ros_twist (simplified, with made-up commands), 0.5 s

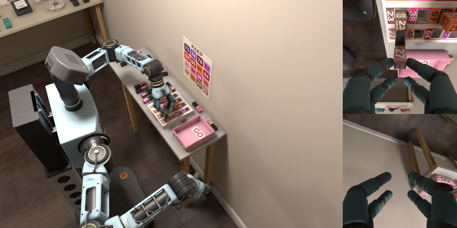R 373 -432 186, 41 22 -88, -48 88 0, 27, tips 19 -22 131, 19 21 131, -19 21 131, -19 -21 131. L 435 9 134, 5 -45 -89, 99 12 0, 17, tips 19 17 131, 19 -17 131, -19 -15 130, -19 15 130. Base. Camera 123 -836 1228, 23 58 -78, 91 -42 -4

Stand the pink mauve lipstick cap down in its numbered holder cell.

right_twist: {linear: {x: 0.000, y: 0.000, z: 0.000}, angular: {x: 0.00, y: 0.00, z: 0.00}}
right_gripper: {position: 0.027}
right_thumb: {thumb_x: 0.000, thumb_y: 0.000, thumb_z: 0.000}
right_index: {index_x: 0.000, index_y: 0.000, index_z: 0.000}
right_middle: {middle_x: 0.000, middle_y: 0.000, middle_z: 0.000}
right_ring: {ring_x: 0.000, ring_y: 0.000, ring_z: 0.000}
left_twist: {linear: {x: 0.002, y: 0.007, z: -0.023}, angular: {x: 0.00, y: 0.00, z: 0.00}}
left_gripper: {position: 0.003}
left_thumb: {thumb_x: 0.000, thumb_y: 0.000, thumb_z: 0.000}
left_index: {index_x: 0.000, index_y: 0.000, index_z: 0.000}
left_middle: {middle_x: 0.000, middle_y: 0.000, middle_z: 0.000}
left_ring: {ring_x: 0.000, ring_y: 0.000, ring_z: 0.000}
cmd_vel: {linear: {x: 0.000, y: 0.000}, angular: {z: 0.000}}
